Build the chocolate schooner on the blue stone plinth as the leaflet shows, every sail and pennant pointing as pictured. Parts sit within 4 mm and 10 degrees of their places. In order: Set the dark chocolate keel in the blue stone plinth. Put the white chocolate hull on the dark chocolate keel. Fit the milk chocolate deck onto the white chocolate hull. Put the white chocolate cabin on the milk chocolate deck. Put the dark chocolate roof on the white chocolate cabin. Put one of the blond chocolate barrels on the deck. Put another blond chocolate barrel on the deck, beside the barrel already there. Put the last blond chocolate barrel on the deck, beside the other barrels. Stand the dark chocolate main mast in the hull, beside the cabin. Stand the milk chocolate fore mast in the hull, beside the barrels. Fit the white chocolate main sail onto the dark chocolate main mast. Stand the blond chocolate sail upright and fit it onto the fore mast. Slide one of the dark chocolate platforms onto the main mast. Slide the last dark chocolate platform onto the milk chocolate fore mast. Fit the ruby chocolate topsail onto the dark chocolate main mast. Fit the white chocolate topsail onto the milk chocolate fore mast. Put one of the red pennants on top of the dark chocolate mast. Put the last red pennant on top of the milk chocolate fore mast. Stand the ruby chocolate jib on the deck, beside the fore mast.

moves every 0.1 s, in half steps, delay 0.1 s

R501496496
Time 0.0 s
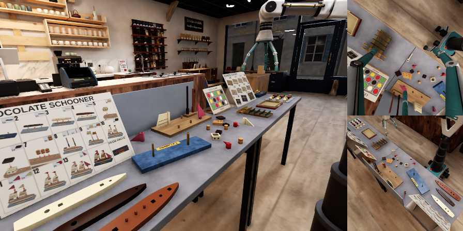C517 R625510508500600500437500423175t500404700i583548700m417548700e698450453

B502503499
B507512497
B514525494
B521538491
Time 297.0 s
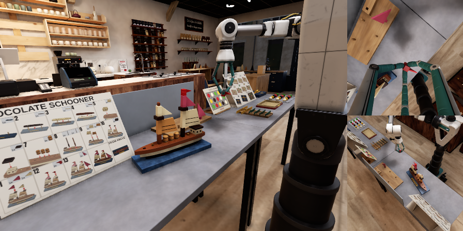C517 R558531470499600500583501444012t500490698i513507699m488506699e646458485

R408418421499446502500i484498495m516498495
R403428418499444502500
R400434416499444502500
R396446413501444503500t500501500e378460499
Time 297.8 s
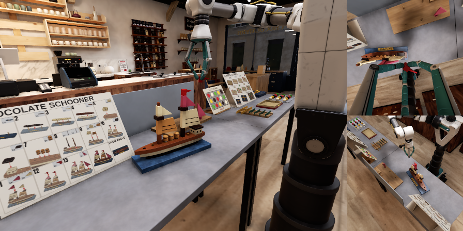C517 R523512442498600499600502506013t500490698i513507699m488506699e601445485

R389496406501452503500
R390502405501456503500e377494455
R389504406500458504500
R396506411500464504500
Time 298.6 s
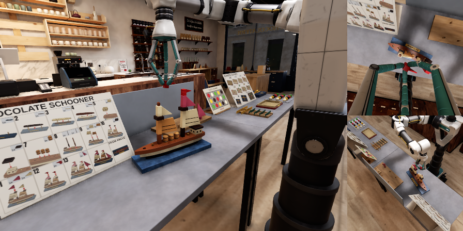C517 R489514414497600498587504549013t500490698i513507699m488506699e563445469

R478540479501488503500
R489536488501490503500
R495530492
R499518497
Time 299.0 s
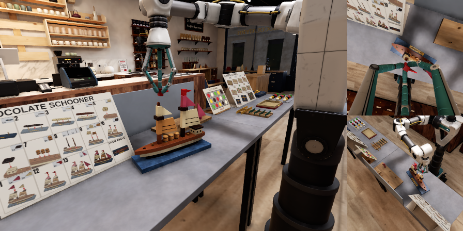C517 R486521412496600498584504554013t500490698i513507699m488506699e560449467

R499510497
R499504497t500500499
Ri483498494
hold
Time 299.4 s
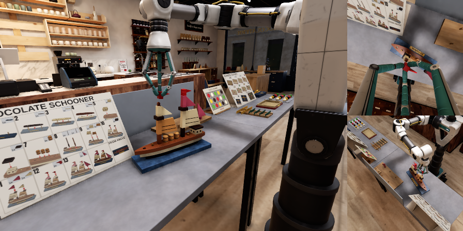C517 R486522412496600498584505554013t500489697i513507699m488506699e560450468

Rt500506498i487493495m513493495
hold
hold
Ri487495495m514496495
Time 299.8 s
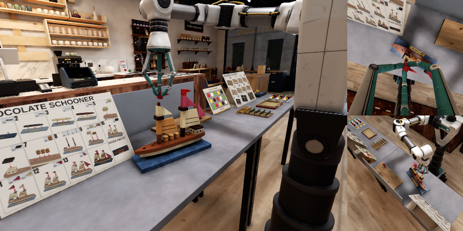C517 R486522412496600498584505554012t500490697i513506699m488504699e560450468

R499500497499498497500
R497502498502498494500
R493504500502496489500i486495495
R490506501502496489500
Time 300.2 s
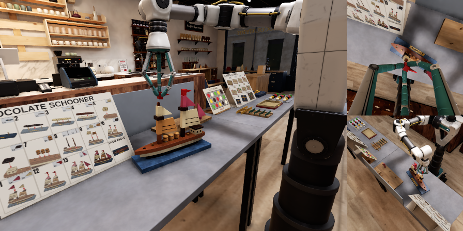C517 R486523412499600498583502555012t500490697i513506699m488505699e558450466

R490506501503496488500
R490508501502496489500
R493506500504496490500
R494508498i486496495
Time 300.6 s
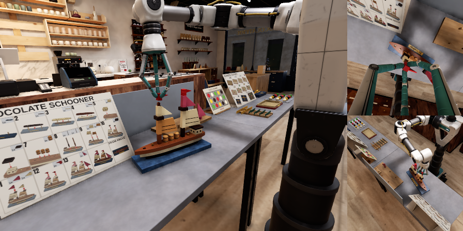C517 R485524413505600499582496557012t500490697i513506699m488505699e554451463

R498508496
R499508497
R501506498i486496495m515496495
R499506497
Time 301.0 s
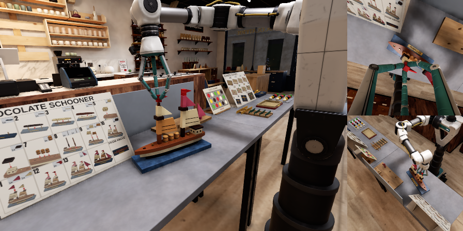C517 R484526413506600500581495558012t500490697i513506699m488505699e553452463

R500506496
R500508496
R500510496
R499512497i485497495
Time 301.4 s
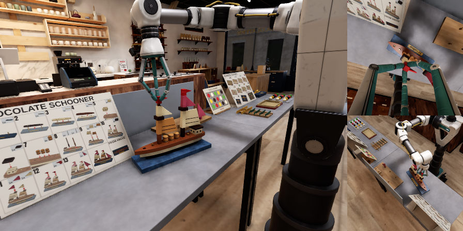C517 R484528413506600500581495558012t500490697i513506699m488505699e553452463

R499512497t500504499
R499510497i485496495m515497495
R499508497
hold
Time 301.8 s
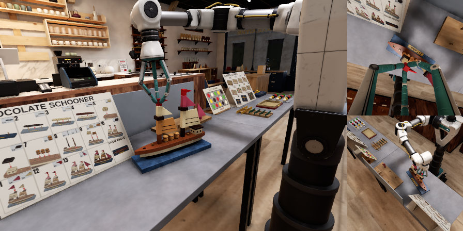C517 R484530413506600500582495558012t500490697i512507699m488505699e553454463

hold
R499498497
hold
hold
Ri486496495
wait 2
Ri485496495m516497495
R498500496501500498500
R493500493500500496500t500503499m515498495
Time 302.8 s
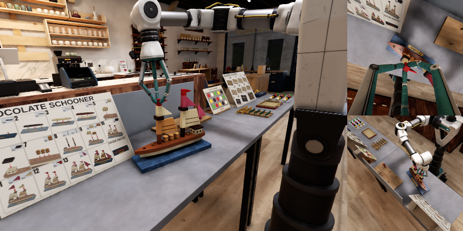C517 R484529413506600500582495558012t500491697i513507699m488506699e553453463

R489500491502500494500i486496495
R486500489503502492500
R486500489504502493500
R486500489505500492500i485496495m516497494
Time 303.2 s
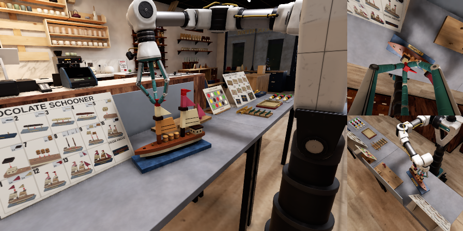C517 R482530412511599501582491557012t500491697i513507699m488506699e549454459

R487500487505500492500
R485500486505500492500m515497495
R487500487504500493500
R488500490503500495500i485497495
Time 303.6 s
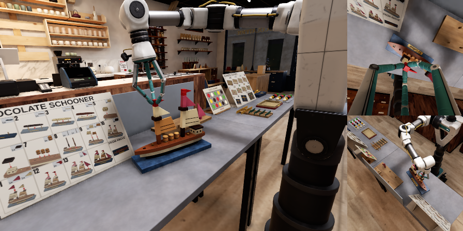C517 R480530410515599504581485557012t500491697i513507699m488506699e545453454

R493500493503500495500
R493502493m516497495
R494502494504500498500
R493500493504500498500
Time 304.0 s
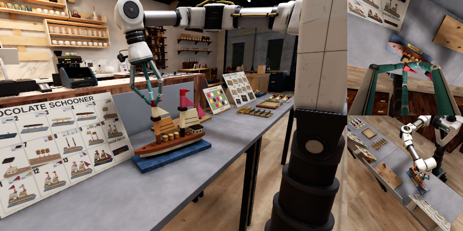C517 R479530410518598505581482556012t500491697i513508699m488506699e543454451

R495500492
R494500491502500497500
R493502493502500497500t500501500
R499498497500500500500
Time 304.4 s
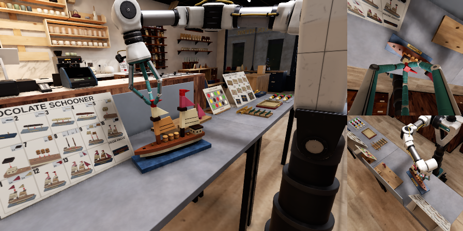C517 R478530409520598507580480556012t500492697i513509699m488507699e541454449

hold
R503498499499500502500m516496494
hold
hold
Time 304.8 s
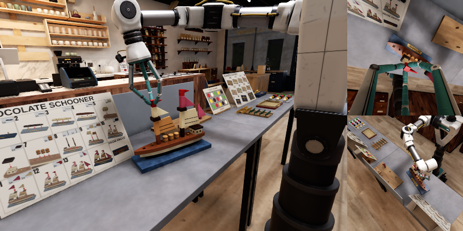C517 R479530409519598507580480556012t500492697i513509699m488507699e541453449

hold
R504500500499500502500
R511498505497500505500
R516498508495500508500
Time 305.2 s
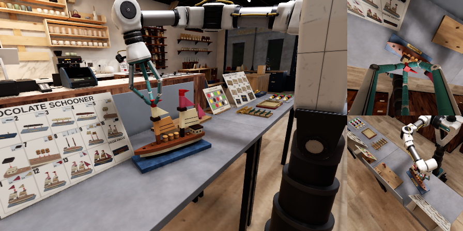C517 R479530410519598506580481556012t500491697i513508699m488507699e542453451

R518496509495500508500
R514498504496500507500
hold
hold
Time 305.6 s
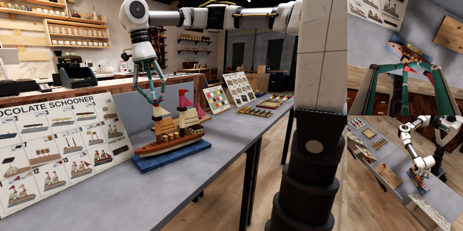C517 R481530411514599503581486557012t500491697i513508699m488507699e546453456

hold
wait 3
R502500497
Rt500501500
hold
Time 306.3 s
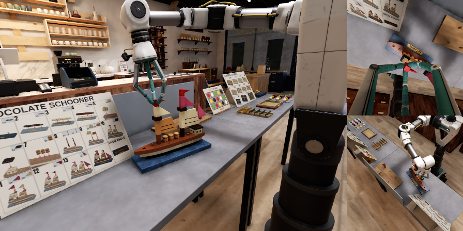C517 R481530411514599503581486557012t500491697i513508699m488507699e546453456

hold
R499500497i488497497m512498496
Rt500501500i496499499m504499499
Rt500499500i501500500m499500500
Rt500498500i501501500m499501500
Rt500497500i501501500m499501500
Rt500497500i502501500m499501500
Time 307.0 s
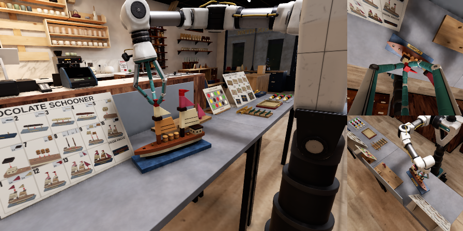C517 R481530411514599503581486557017t500489698i515509699m486508699e546454456

Rt500496500i503502500m497502500
hold
Rt500496501i501500500
Rt500495501m499501500
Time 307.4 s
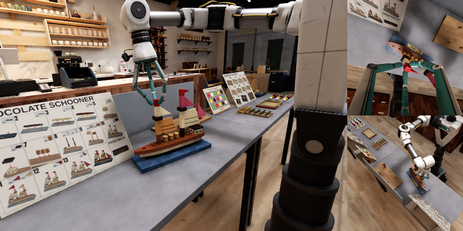C517 R481530411514599503581486557024t500485698i518511699m483510699e546454456

hold
Rt500497501
R499494497m499500500
R498484496
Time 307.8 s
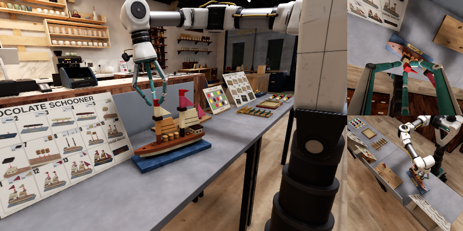C517 R481530411514599503581486557027t500480699i517510699m483510699e546454456

R498472496
R498464496
R500460500502504501500
R508458517502508501500
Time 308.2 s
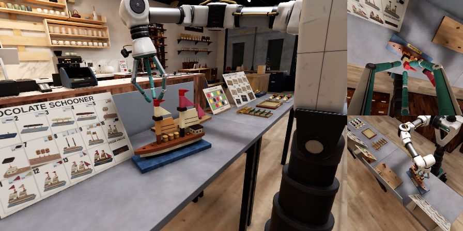C517 R481525411514599503581486557028t500480699i517510699m482510699e547451455

R521460537502512501500
R540468568502518501500
R555478593502524504500
R563482610502530504500
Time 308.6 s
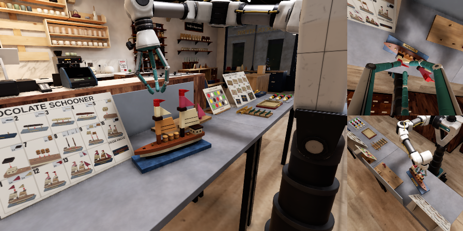C517 R486519421513599503587487548028t500480699i517510699m482510699e554448463

R569484616504532505500
R569486616505536503500
R568488616505538503500
R566494617502540504500
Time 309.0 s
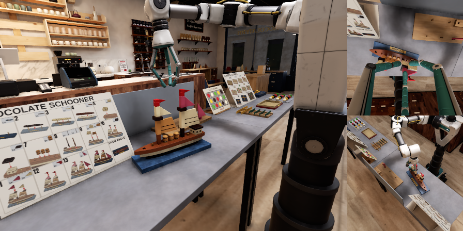C517 R498517441511599503595489529028t500480699i517510699m482510699e572447475

R566498617502542504500e601504550
R567508615504544505500e603504543
R567514615504546505500
R566524613504548505500
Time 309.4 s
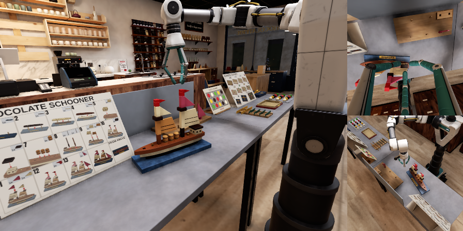C517 R509518462508600502600492504028t500480699i517510699m482510699e589448483

R566534613504548505500
R563544610504548505500
R562550608502546504500
R562558605502544504500
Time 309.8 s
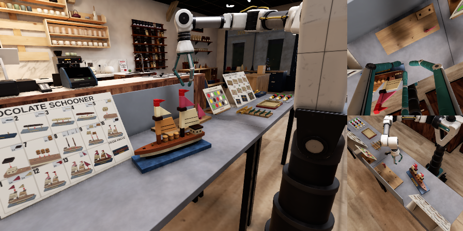C517 R520525482505600501597495476028t500480699i517510699m482510699e605453487

R559564601502544504500
R558568600501542506500e566532508
R558568600501540506500
R559568601502536504500
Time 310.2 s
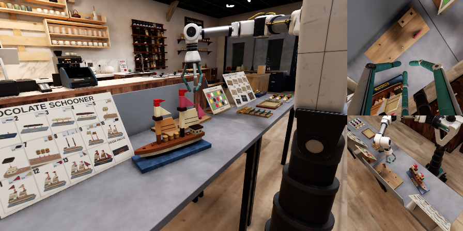C517 R529537500503600500588498452028t500480699i517510699m482510699e616458489

R559568598502534504500
R555566593501530503500
R548558585501526503500
R538548567501520503500
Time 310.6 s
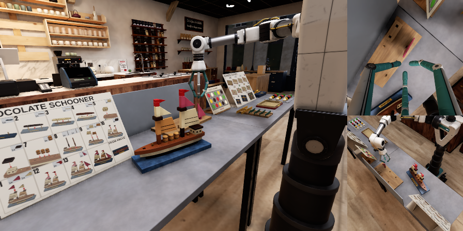C517 R540550518501600499576499435028t500480699i517510699m482510699e622464490

R528540549502514501500
R519534531502510501500
R511534516502508501500
R506528506
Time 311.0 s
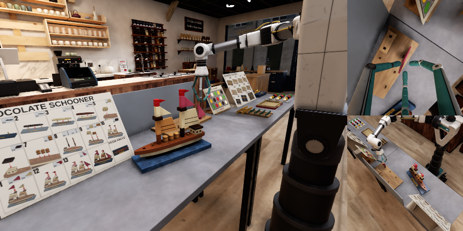C517 R543556524500600500572499431028t500480699i517510699m482510699e624467490

R503522499
R501512498
hold
hold
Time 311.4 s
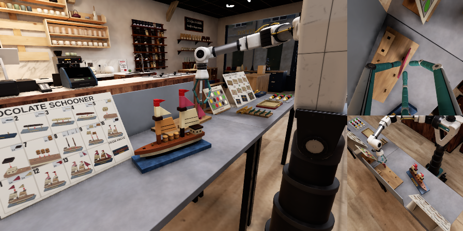C517 R543559524500600500571500430028t500480699i517510699m482510699e624469490

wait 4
R499494497
hold
hold
hold
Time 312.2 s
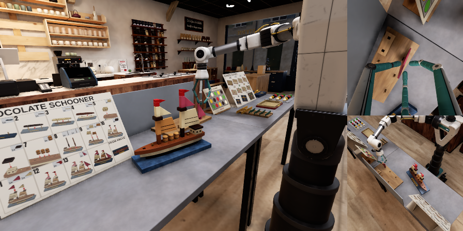C517 R543559524500600500572500430028t500480699i517510699m482510699e624469490

R500512496t500501500i499499500m502499500
R499530494t500503499i496498499m505498499
R500550493t500501500i499500500m501499500
R499560494t500503499i497498499m503498499
R502564494t500499501i501500501m499501501
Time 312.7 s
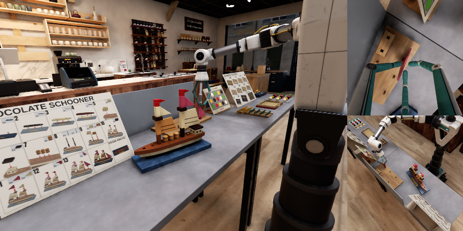C517 R543565524500600500572500430023t500482699i515509699m485509699e623472490

R500562496e489524498
R500554496m498501501
R500542496
R500524496
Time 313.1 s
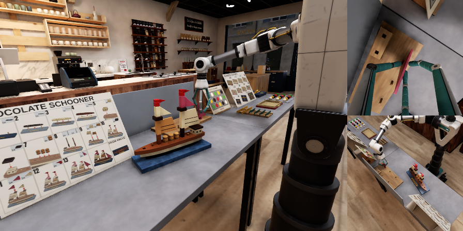C517 R543575524500600500572500430024t500481700i516509699m484509700e621475489

hold
hold
hold
Rt500503500i497499500m503498500
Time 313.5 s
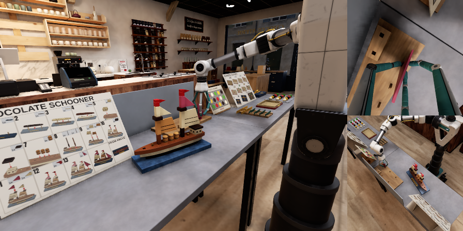C517 R543578523500600500572500430024t500481700i516509699m484509700e621476489

Rt500506500i496498500m505497500
Ri496498500
Rt500506500i496497500m505497500
Rt500506500i496497500m505497500
Rt500506500i496497500m505497500
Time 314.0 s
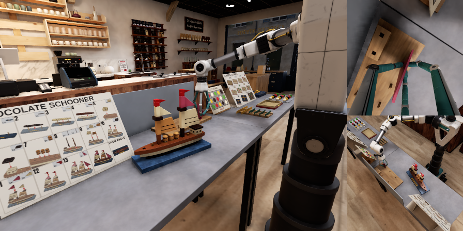C517 R543578523500600500572500430011t500488700i511506700m490506700e621476489

Rt500501500i495497500m501500500
Rt500500499
Ri494496499
Rt500506498i497497498m505496498
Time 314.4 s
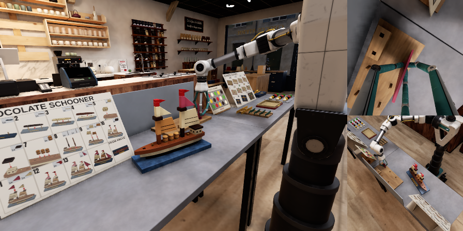C517 R543578523500600500572500430008t500488700i507505700m491506700e621476489

Rt500511497i493495497m510493496
Rt500515495i489493494m514491494
Ri488491494m512491494
R499482497i488490494
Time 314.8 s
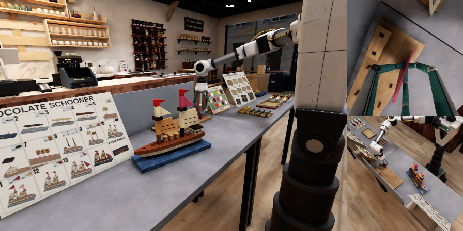C517 R543578523500600500572500430003t500491699i505505699m495505699e621476489

R500466496i489489495m510490495
R498444492502496501500
R493428484500490500500
R479412463500482500500
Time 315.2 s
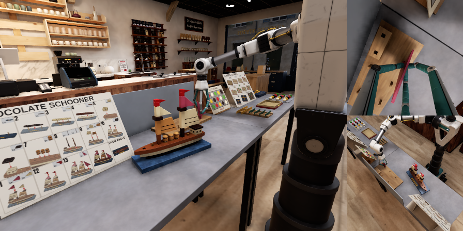C517 R543572523500600500572501431002t500491699i505504699m495505699e623473490

R466402441498474499500i490489494
R454396424500468500500
R449394416500464500500
R447394412500460500500e477456499
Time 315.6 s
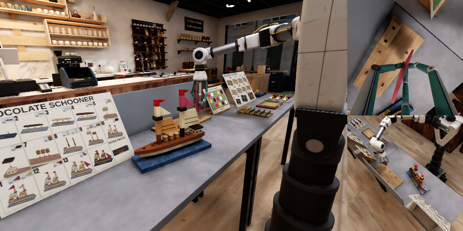C517 R537556514499600500582501443002t500491700i505504699m495505699e622466490

R448394410500456500500i491488494m509490495
R448394410498454499500
R449394411499452497500
R448394413499450497500
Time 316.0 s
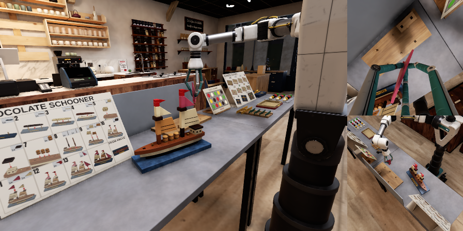C517 R527536497499600500595501469002t500490700i505504699m495504699e616458489

R447394412500448500500
R447394412500446500500i492488495m508490496
R448396410500444500500
R446398409500442500500e442450483
